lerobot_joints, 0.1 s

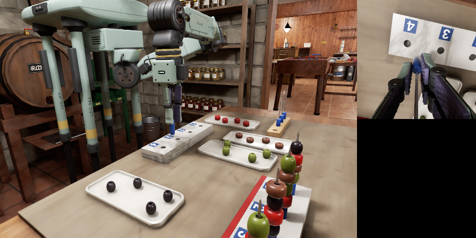R joints -32 110 77 113 67 93 83, 596 -207 125, 0 0 -100, -21 98 0, 12. Torso joints 608. Base. Camera 942 -661 291, -55 78 -29, 82 57 -3
{"j1.pos": -31.6, "j2.pos": 109.9, "j3.pos": 77.2, "j4.pos": 113.4, "j5.pos": 66.9, "j6.pos": 93.5, "j7.pos": 83.4, "grip.pos": 10, "t1.pos": 608.0, "forward.pos": 0.0, "left.pos": 0.0, "turn_left.pos": 0.0}

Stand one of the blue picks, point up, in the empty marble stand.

{"j1.pos": -28.3, "j2.pos": 107.9, "j3.pos": 77.6, "j4.pos": 114.6, "j5.pos": 68.7, "j6.pos": 93.2, "j7.pos": 79.2, "grip.pos": 8, "t1.pos": 608.6, "forward.pos": 0.0, "left.pos": 0.0, "turn_left.pos": 0.0}
